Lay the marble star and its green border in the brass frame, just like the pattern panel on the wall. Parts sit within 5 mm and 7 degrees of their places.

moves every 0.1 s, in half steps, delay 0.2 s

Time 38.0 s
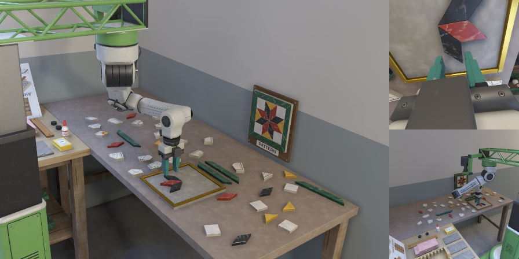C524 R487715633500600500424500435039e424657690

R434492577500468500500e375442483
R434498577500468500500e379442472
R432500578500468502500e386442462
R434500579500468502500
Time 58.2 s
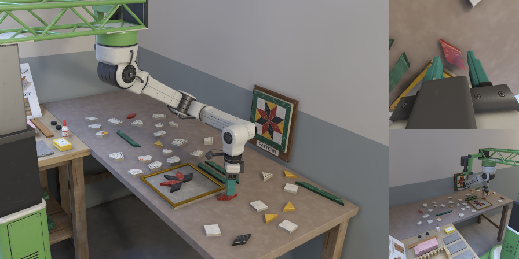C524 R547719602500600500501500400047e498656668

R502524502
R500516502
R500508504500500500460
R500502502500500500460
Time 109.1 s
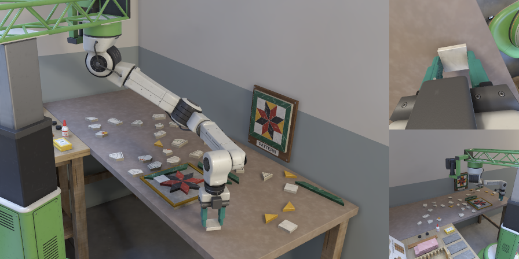C524 R527717551500600500403500477048e504649632

R446488589502480501500
R446498589501480503500
R445502590501480503500e475528591
R447502591502480501500e471526589
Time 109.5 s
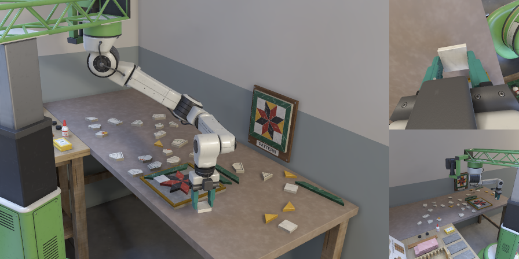C524 R519712566501600500406501466048e503653647

R448506589502478501500e463528589
R446510587501478503500e456528584
R452516576501482503500
R461520564502486501500
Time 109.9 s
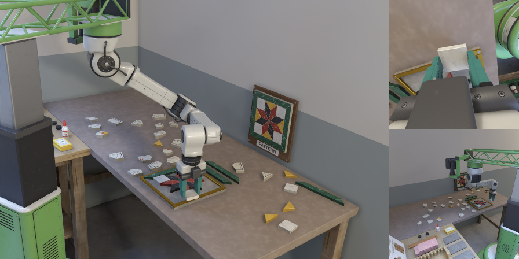C524 R506712587500600500414500450048e494661671

R472524545502488501500
R483522530500492500500
R491512514
R497504503500498500500
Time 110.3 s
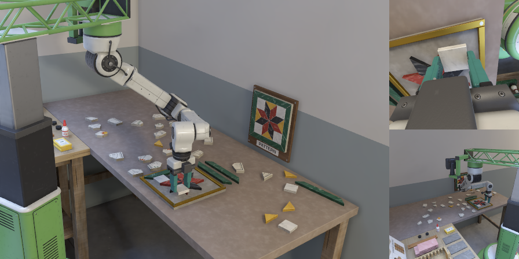C524 R499717599500600500419500441048e486665681

R500500500
hold
hold
R501500498
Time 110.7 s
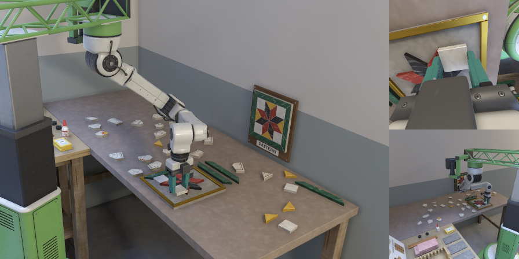C524 R498718600500600500420500440048e486665682

R501504498
R500506500
R500508500
R499508502
R499506504
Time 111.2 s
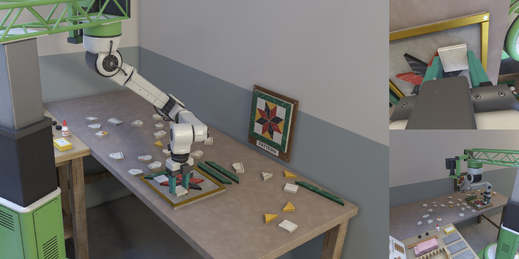C524 R498719600500600500420500440048e485665681

R500504504
R501504503
R499502502
R499502502
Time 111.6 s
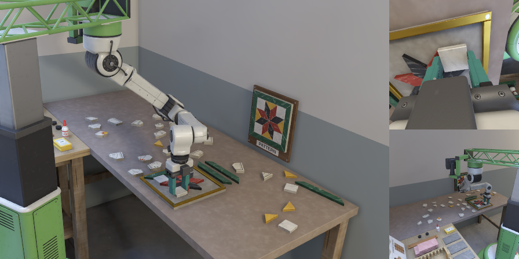C524 R498720601500600500420500440048e485666682

hold
hold
hold
R500498500500500500510
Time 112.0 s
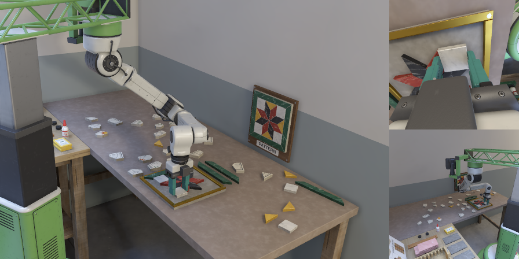C524 R498721601500600500420500440048e484666682

R500498500500500500506
hold
R500500500
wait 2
R499490502
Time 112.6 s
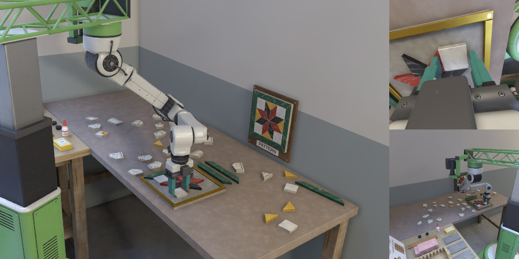C524 R498721601500600500420500440054e484666682

R502470505
R511460521500500500486
R522460544
R534470568e492468557
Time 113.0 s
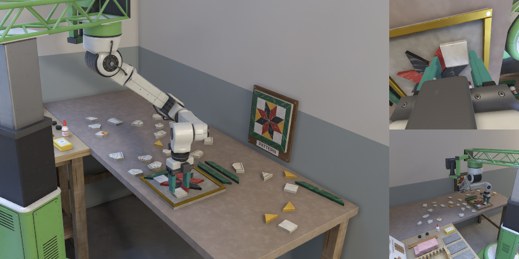C524 R499717602500600500420500440050e485665683

R541482584e481466568
R545492591e470470568
R546496594e465472564
R548500595
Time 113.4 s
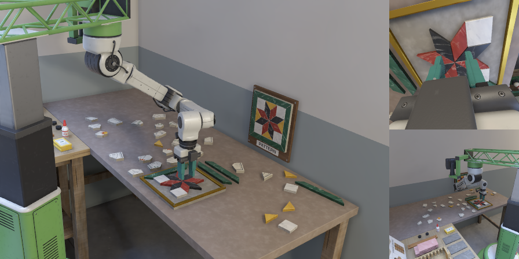C524 R507712620500600500420500440040e481658698

R548500595
R547504592
R547508592500498500500
R543514586
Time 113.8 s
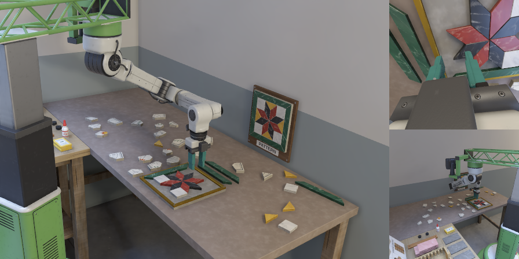C524 R516712637500600500420500440040e475654707

R537520573e480486525
R527524555
R518524537
R509518521
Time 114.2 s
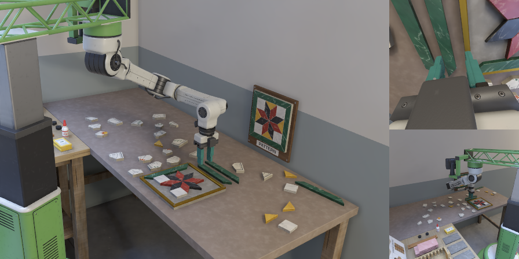C524 R525715654500600500420500440040e469651714

R504510508
hold
hold
hold
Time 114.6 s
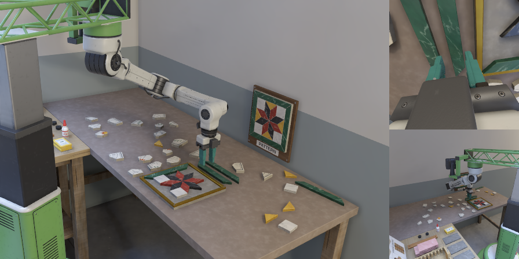C524 R527719658500600500420500440040e467651715

hold
R511506481
R523512462
R526516452
R524516458
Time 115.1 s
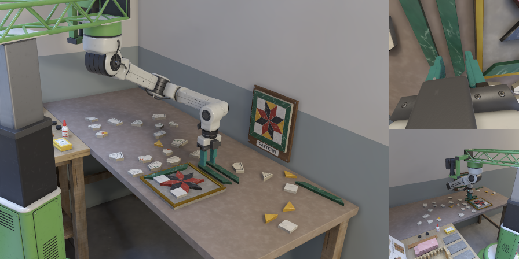C524 R528720655500600500420500440040e468651714

R516516474
R505516491
R502512501
R503506503500500500460
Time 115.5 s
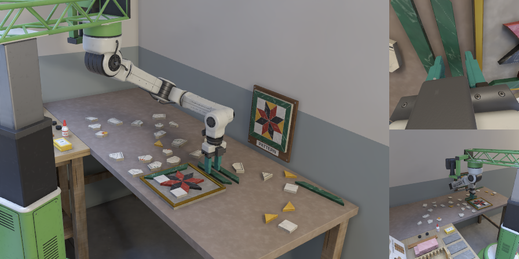C524 R532724648500600500420500440040e475654707

R502502501
R498502499
R496500499
hold
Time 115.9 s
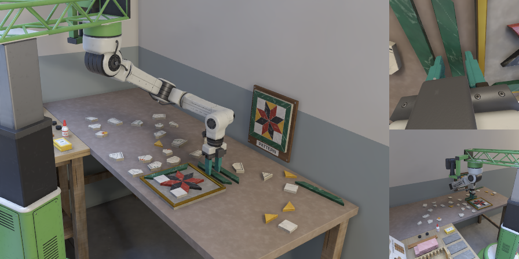C524 R533725648500600500420500440040e475655706

hold
hold
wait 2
R499478497
R496458494
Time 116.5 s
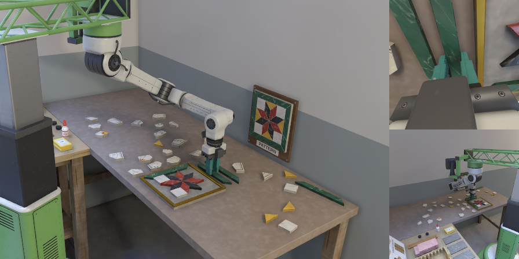C524 R532725648500600500420500440026e475655706

R484446481e509476510
R468448467
R455468454500502500500
R452496450
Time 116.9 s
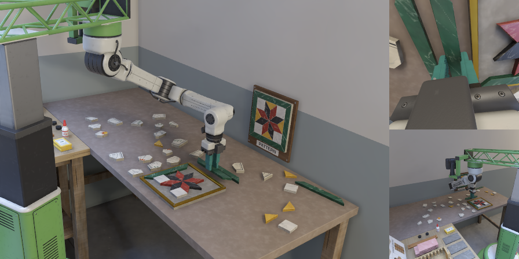C524 R531718647500600500420500440026e476652708

R463516461
R477522476
R489514489
R497504497
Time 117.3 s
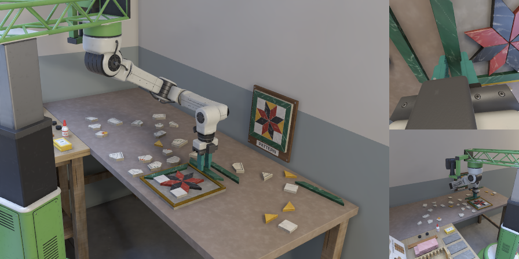C524 R522716637500600500420500440026e476654706

hold
hold
R500500500
R502504501
R502506501
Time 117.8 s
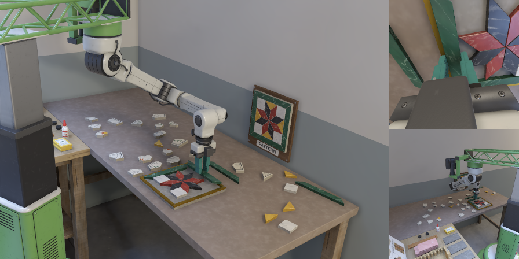C524 R521718636500600500420500440026e476655705

R500506500
R498508499
R498510499
R500510500
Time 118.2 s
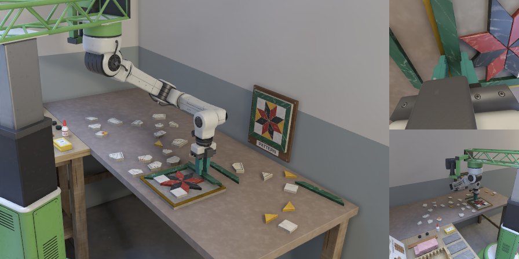C524 R521719636500600500420500440026e475656705

R502508501
R502506501
R501504503
hold
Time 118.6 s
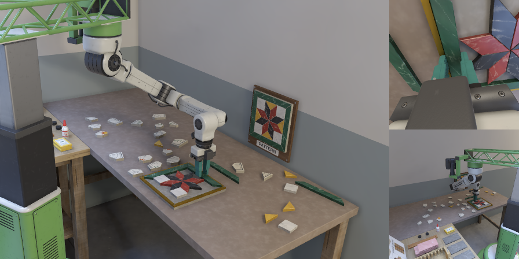C524 R521722636500600500420500440026e475657705

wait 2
R500500500502500501510
R500500500502500501506
hold
R500500500500500500500
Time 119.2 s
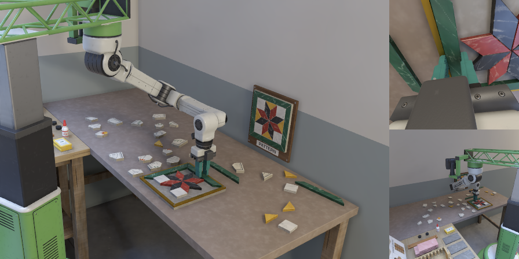C524 R521722636500600500420500440026e475657704

hold
R500500500
R501490503
R501472503e508482507
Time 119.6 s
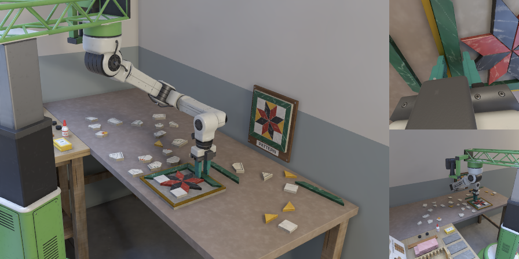C524 R521722636500600500420500440032e475657704

R508456514500500500508
R520452533
R534464558
R544482576500498500500
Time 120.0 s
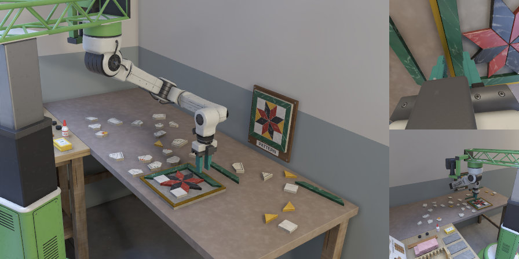C524 R523714640500600500420500440032e476652707

R546502577
R539520566e488490515
R527530547
R517530530
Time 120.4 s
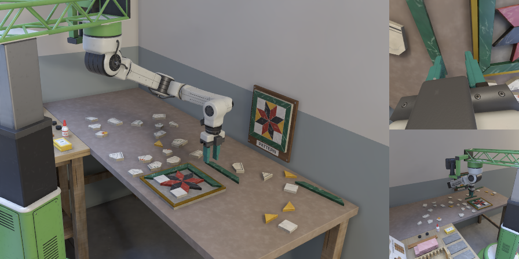C524 R532714655500600500420500440040e473649712

R508522514
R502510505
hold
hold
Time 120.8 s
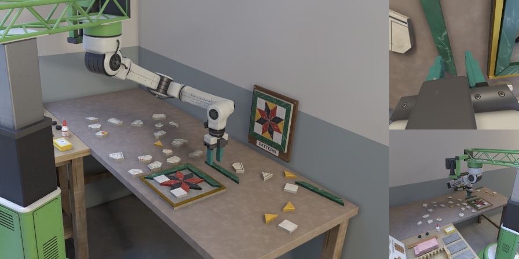C524 R535719659500600500420500440040e472650712

hold
R520506486500498500500
R540514474
R548518469
R544516474
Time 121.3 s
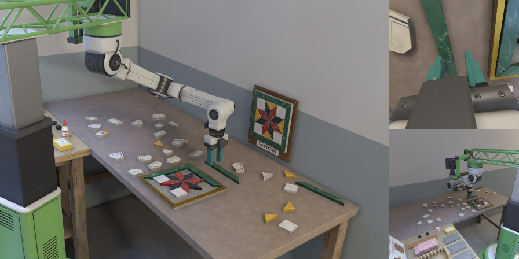C524 R536719659500600500421500439040e473650711

R530514483
R511514493
R504510501
R501508503501500498460
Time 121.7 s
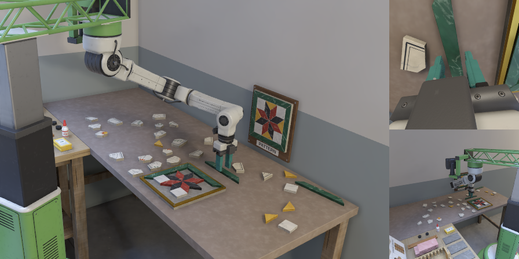C524 R545723653499600500421500439040e481651703

R500504500
R496502499500500500500
hold
R498500499
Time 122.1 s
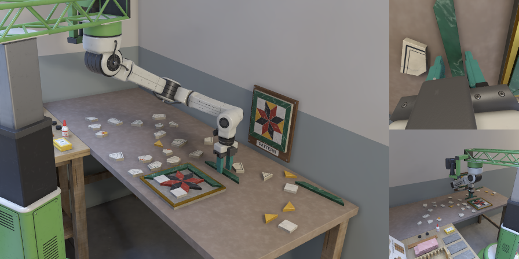C524 R545725653500600500421500439040e480652703

hold
hold
hold
hold
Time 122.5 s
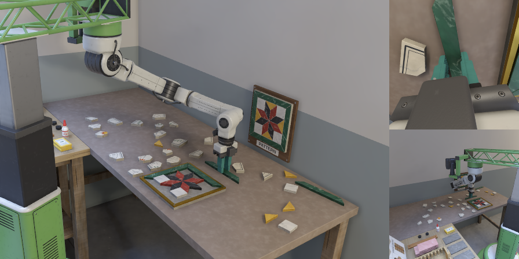C524 R545725653500600500421500439026e480652703

R498480499
R495460496e504480512
R483446487e502476518
R465444474e498482516
R443456458e491494514
